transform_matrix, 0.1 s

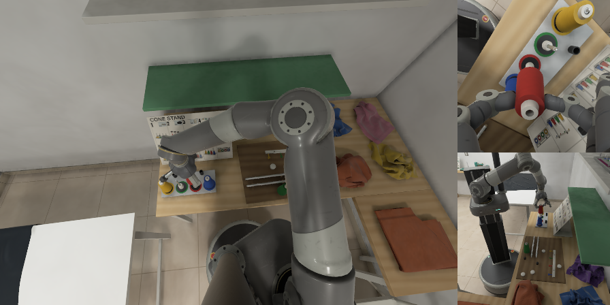R -50 534 195, -2 3 -100, -17 98 4, 33, tips 0 -34 159, 30 102 174, 0 22 159, -30 99 175. Base. Head 59 64. Camera -29 210 976, 23 37 -90, 86 -52 0
matrix: -0.985 -0.169 -0.016 -0.050 -0.169 0.985 0.034 0.534 0.010 0.036 -0.999 0.195; gripper: 0.033; thumb: 0.000 -0.034 0.159; index: 0.030 0.102 0.174; middle: 0.000 0.022 0.159; ring: -0.030 0.099 0.175
base: 0.000 0.000 0.000
head: 1.028 1.118

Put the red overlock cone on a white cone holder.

matrix: -0.985 -0.169 -0.016 -0.050 -0.170 0.985 0.036 0.534 0.010 0.039 -0.999 0.158; gripper: 0.018; thumb: 0.000 -0.029 0.157; index: 0.030 0.108 0.170; middle: 0.000 0.014 0.156
head: 1.025 1.118
